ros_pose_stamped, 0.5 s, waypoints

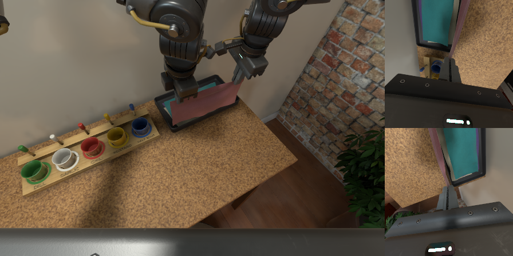R 576 -139 1040, 17 8 -98, 89 41 19, 2. L 496 38 1038, 18 9 -98, -90 -40 -20, 2. Base. Head 0 56. Camera 121 0 1441, 56 0 -83, 0 -100 0
right_pose: {position: {x: 0.5757, y: -0.1394, z: 1.0396}, orientation: {x: 0.537, y: 0.838, z: 0.082, w: 0.052}}
right_gripper: {position: 0.0021}
left_pose: {position: {x: 0.4960, y: 0.0380, z: 1.0381}, orientation: {x: -0.835, y: 0.542, z: -0.050, w: 0.085}}
left_gripper: {position: 0.0021}
base: {forward: 0.0000, left: 0.0000, turn_left: 0.000}
head: {pan: 0.001, tilt: 0.978}

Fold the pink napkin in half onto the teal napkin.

right_pose: {position: {x: 0.6391, y: -0.1214, z: 1.0401}, orientation: {x: 0.514, y: 0.845, z: 0.124, w: 0.077}}
right_gripper: {position: 0.0047}
left_pose: {position: {x: 0.5512, y: 0.0519, z: 1.0384}, orientation: {x: -0.844, y: 0.516, z: -0.076, w: 0.127}}
left_gripper: {position: 0.0052}
head: {pan: 0.002, tilt: 0.978}
